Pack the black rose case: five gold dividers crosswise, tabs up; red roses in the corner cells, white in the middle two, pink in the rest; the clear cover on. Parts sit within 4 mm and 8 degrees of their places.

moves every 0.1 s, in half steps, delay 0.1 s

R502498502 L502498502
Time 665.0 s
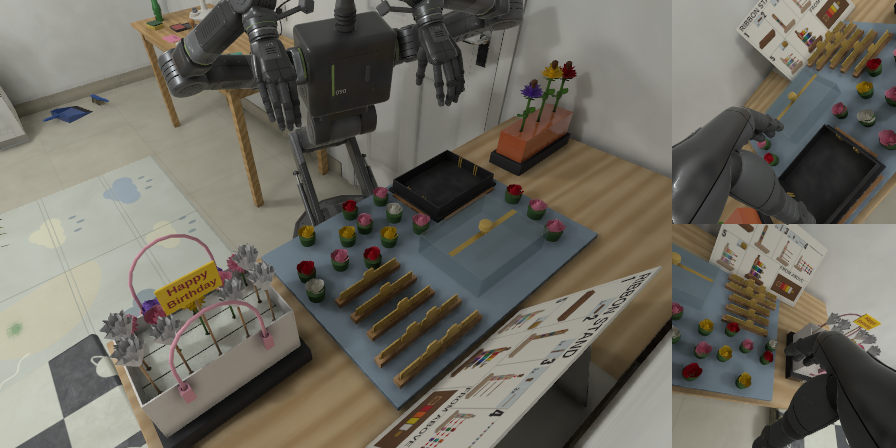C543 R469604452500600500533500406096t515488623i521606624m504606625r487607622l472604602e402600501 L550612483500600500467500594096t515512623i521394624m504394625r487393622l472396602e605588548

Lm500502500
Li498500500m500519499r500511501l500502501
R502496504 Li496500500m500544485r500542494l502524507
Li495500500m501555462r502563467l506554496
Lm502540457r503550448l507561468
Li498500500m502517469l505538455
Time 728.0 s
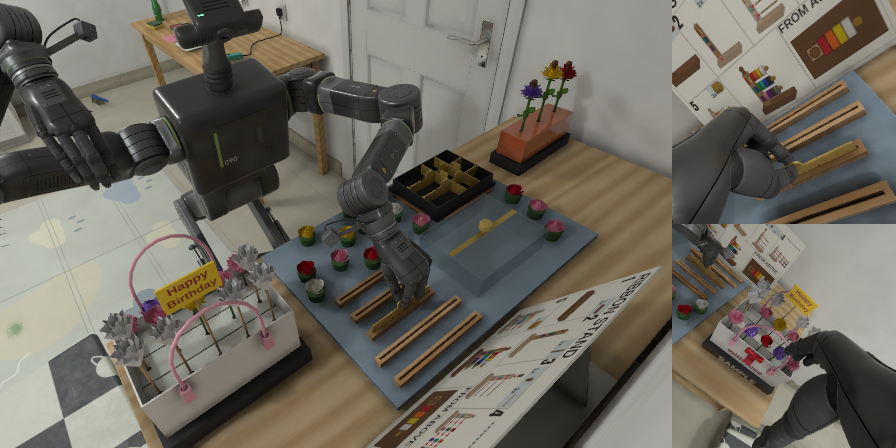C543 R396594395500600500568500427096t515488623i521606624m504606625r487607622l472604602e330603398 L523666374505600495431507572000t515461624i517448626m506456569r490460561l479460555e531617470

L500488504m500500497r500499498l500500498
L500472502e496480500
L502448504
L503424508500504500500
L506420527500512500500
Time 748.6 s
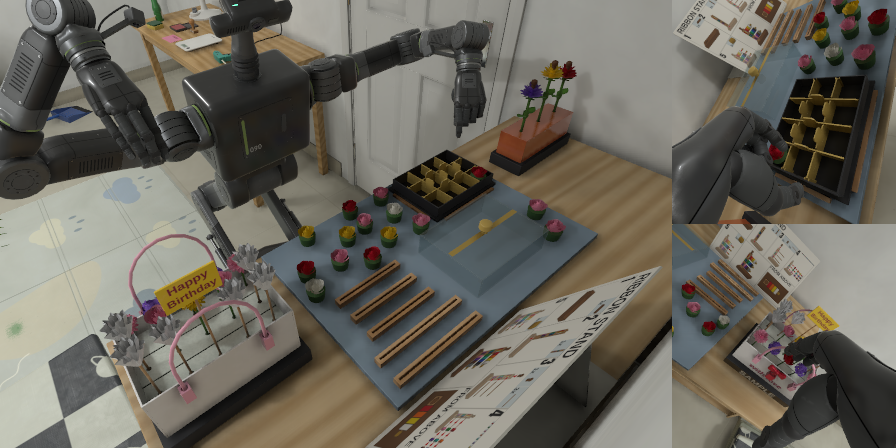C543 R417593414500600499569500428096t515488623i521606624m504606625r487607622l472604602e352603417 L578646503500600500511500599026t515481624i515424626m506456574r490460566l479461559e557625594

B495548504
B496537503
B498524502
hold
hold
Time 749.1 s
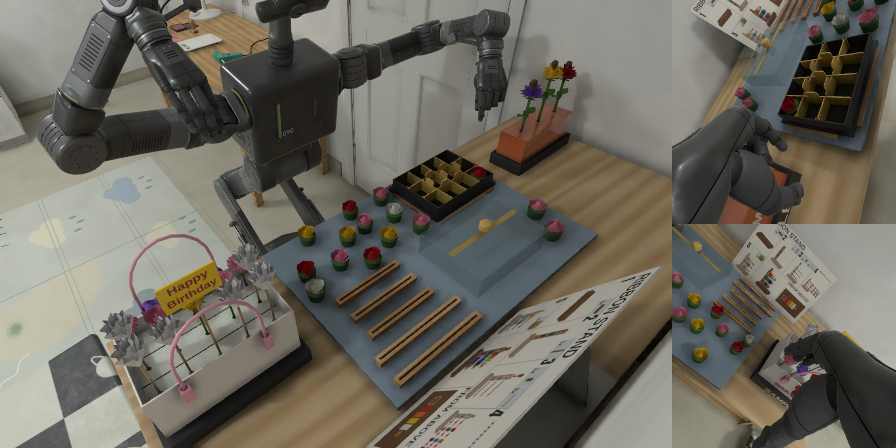C543 R433593428500600499570500428096t515488623i521606624m504606625r487607622l472604602e365604428 L593646519500600500509500600026t515481624i515424626m506456574r490460566l479461559e569625607

hold
hold
hold
hold
hold
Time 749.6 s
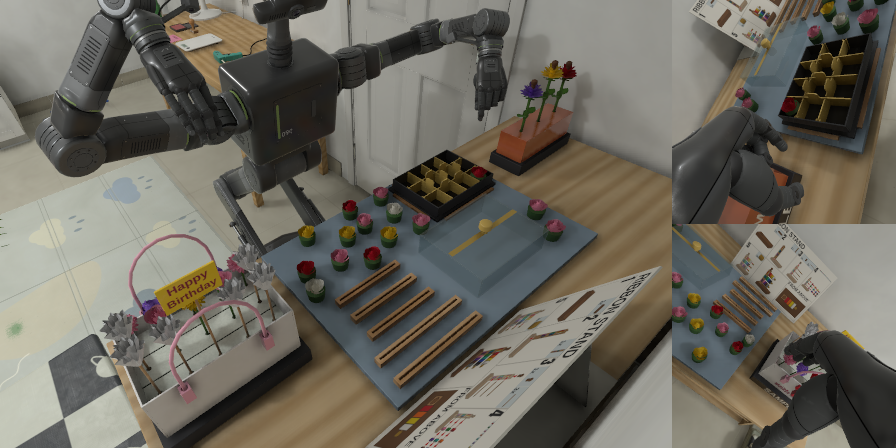C543 R432593427500600500570500428096t515488623i521606624m504606625r487607622l472604602e365603428 L592645518500600500510500600026t515481624i515424626m506456574r490460566l479461559e568625607

hold
hold
hold
hold
L487498491t501503500i500498499
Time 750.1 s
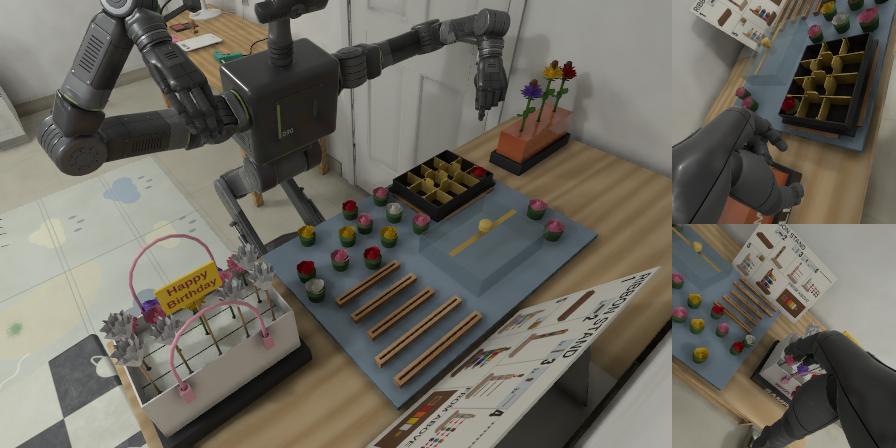C543 R432593427500600500570500428096t515488623i521606624m504606625r487607622l472604602e365603428 L592645518500600500510500600026t515481624i515424626m506456574r490460566l479461559e568625607

L472500480
L447500460t500502500i500498500
L428500446
L411498435
L405500430
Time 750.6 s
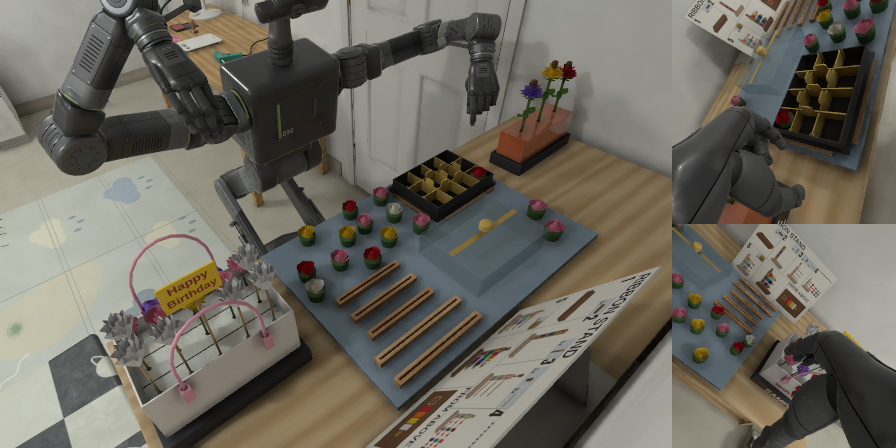C543 R432593427500600500570500428096t515488623i521606624m504606625r487607622l472604602e365603428 L583646511500600500510500600029t515484624i515422625m506456574r490460566l479461559e570624605

L402500428500502500500
L402500428
L401502430e537482421
L401502430
L401500430
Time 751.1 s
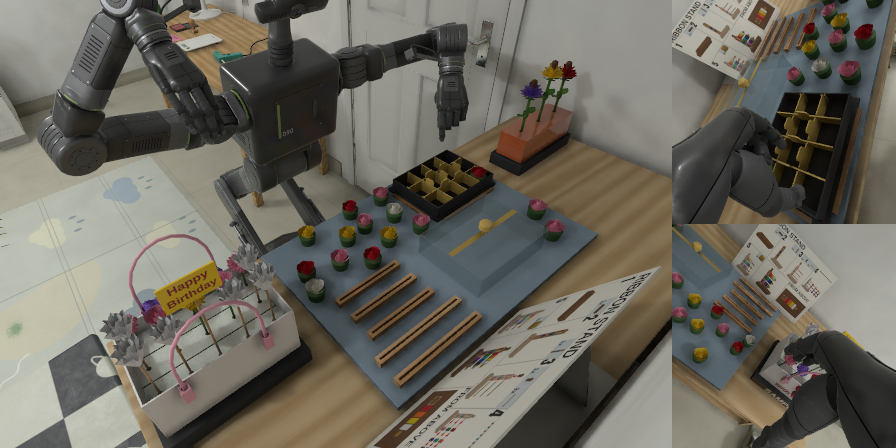C543 R432593427500600500570500428096t515488623i521606624m504606625r487607622l472604602e365603428 L556646492501600501510499599029t515484624i515422625m506456574r490460566l479461559e580621585

L403500430
L404500428
L402500428498502502500
L401500430e499472369
L403500430e488468371
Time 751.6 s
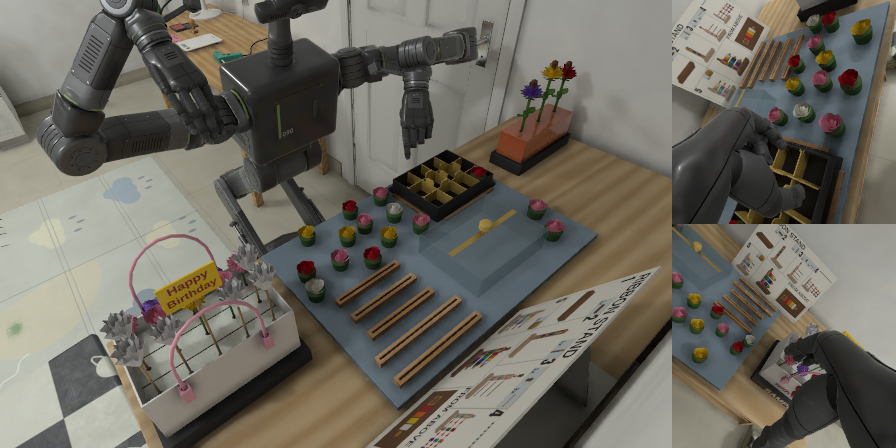C543 R432594426500600500570500428096t515488623i521606624m504606625r487607622l472604602e365603428 L532647474500600500511500599029t515484624i515422625m506456574r490460566l479461559e584616554

L405500432e474466370
L403500432
L405506432
L411516437
L430532450
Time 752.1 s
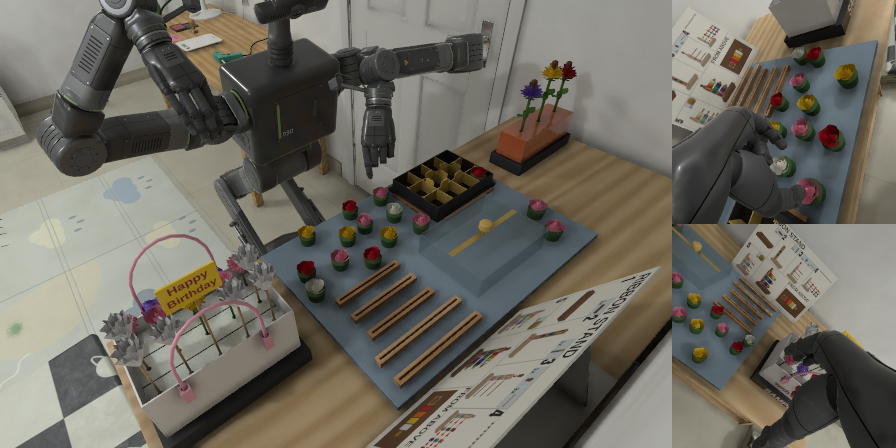C543 R432594426500600500570500428096t515488623i521606624m504606625r487607622l472604602e365603428 L511647458500600500511500599029t515484624i515422625m506456574r490460566l479461559e578610528

L452544468
L477542486
L492530497
L498516502500502500500
hold
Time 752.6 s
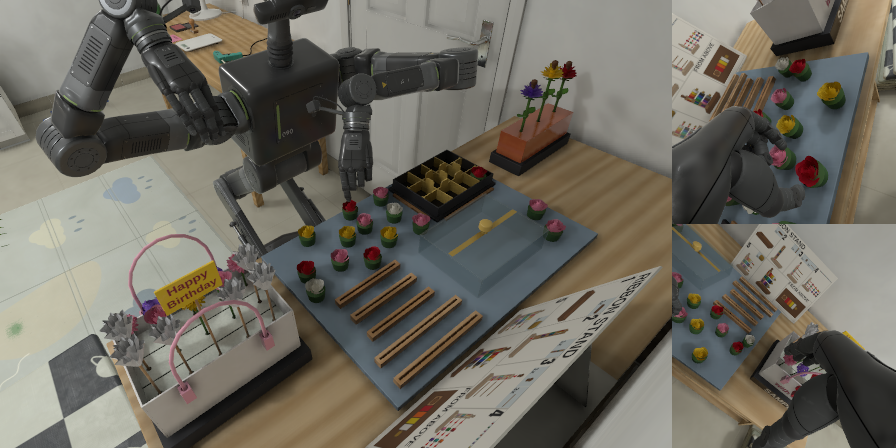C543 R432594426500600500570500428096t515488623i521606624m504606625r487607622l472604602e366603428 L500657450500600500511500599029t515484624i515422625m506456574r490460566l479461559e572614514

hold
hold
hold
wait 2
L502498504
hold
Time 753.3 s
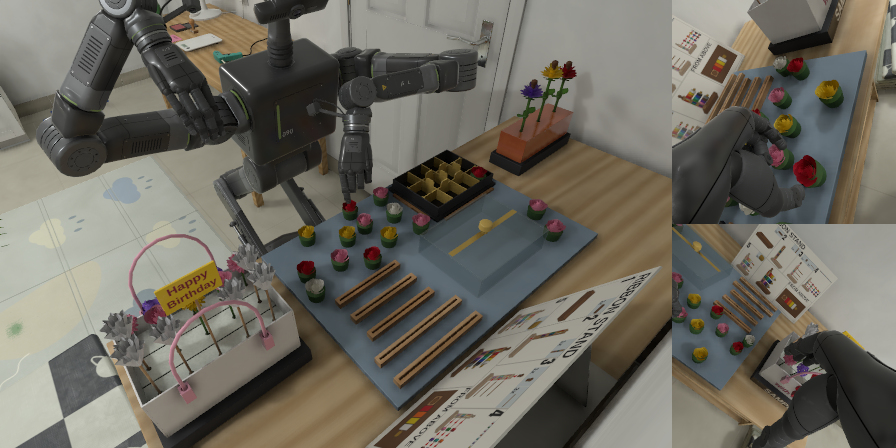C543 R432594426500600500570500428096t515488623i521606624m504606625r487607622l472604602e365603428 L500657450500600500512500599029t515484624i515422625m506456574r490460566l479461559e572614514

hold
hold
L500508502
L498518502e500506498
L496532502e500514496
L498536502t500497500i500503500e500518496
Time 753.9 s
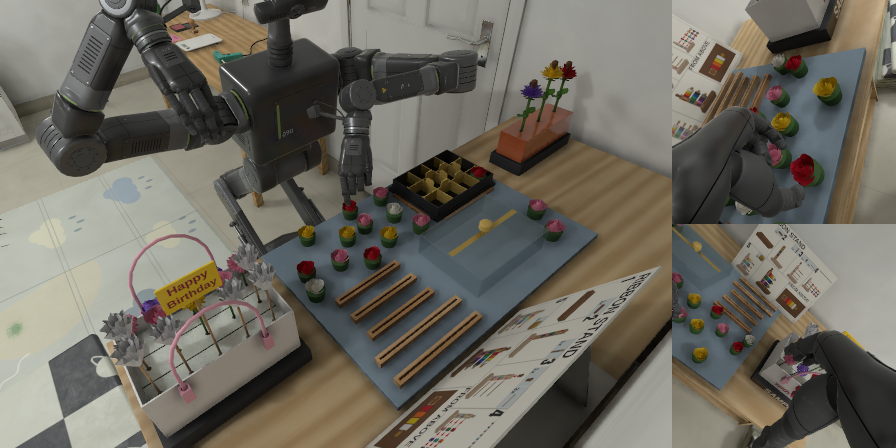C543 R432594426500600500570500428096t515488623i521606624m504606625r487607622l472604602e365603428 L499661450500600500512500599029t515484624i515422625m506456574r490460566l479461559e572615514

L498532502t500495500i500505500e502520496
L500522502t500495500i500505500e502514498
L500510502498500502500t500496500i500505500
Lt500496500i500505500
L502498504i500505500
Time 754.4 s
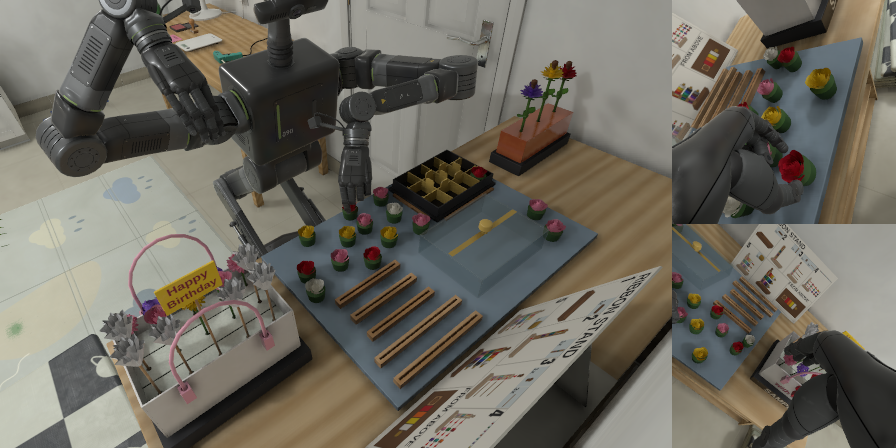C543 R432594426500600500570500428096t515488623i521606624m504606625r487607622l472604602e365603428 L499666450499600500512500599021t515478624i515428626m506456574r490460566l479461559e572618514

Lt500496500i500505500
Lt500496500i500506500
Lt500499500i500502500
Lt500498499i500504498m500500499r500500499l500500499
Lm500500497r500499498l500500498
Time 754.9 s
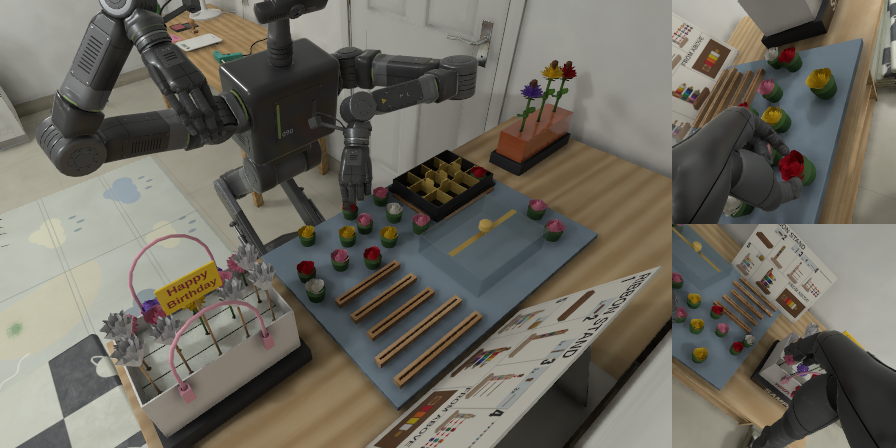C543 R432594426500600500570500428096t515488623i521606624m504606625r487607622l472604602e365603428 L499666450499600500512501599017t515476624i515432626m506456574r490460566l479461559e572619514

Lt500494499i500506499r500500497l500500497
L500490502i500505500m500500497r500500497
L500474502r500499498
L502450502t500496499
L508428503
